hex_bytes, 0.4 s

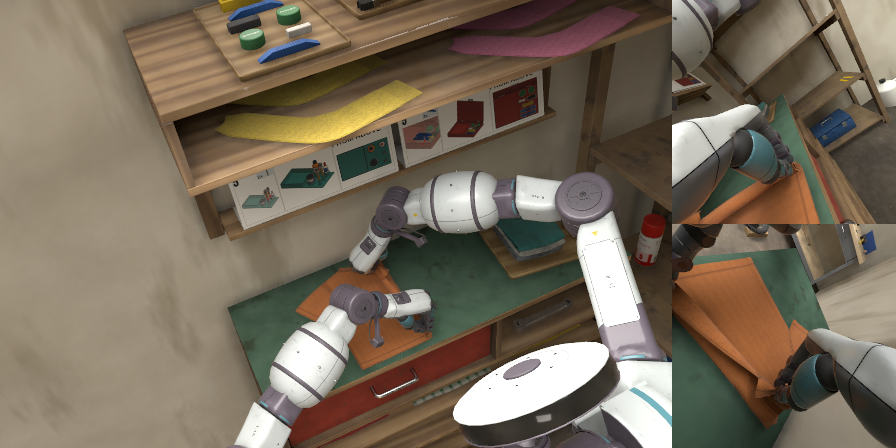R -76 1267 1247, 2 86 51, -82 30 -48, 0, tips 21 46 154, 31 63 155, 6 61 153. L 46 1300 1051, 23 95 19, -88 29 -37, 0, tips 21 -48 154, 30 -64 155, 6 -60 154. Base. Camera 2185, -9 66 75, 99 14 0

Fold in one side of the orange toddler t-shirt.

8408FC8AC8AA7FD710FFF80080080080080080080080080080C85F8368DE7FA7EFFFF800800800800800800800800800800800800
